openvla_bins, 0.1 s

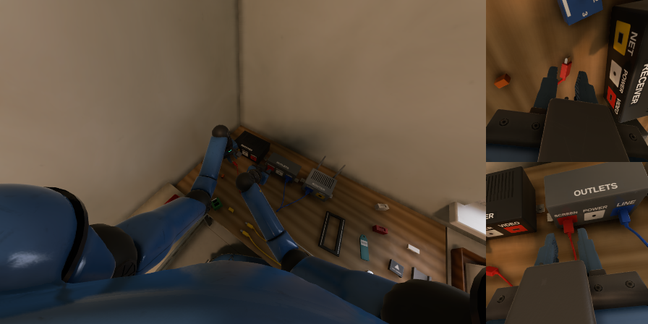R 112 42 817, 46 -16 87, 81 47 -34, 31. L -60 -21 914, 17 48 86, 80 -58 16, 28. Base. Camera 789, 0 -59 -81

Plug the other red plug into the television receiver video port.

128 128 128 128 128 128 84 128 130 133 128 128 128 75 128 128 128
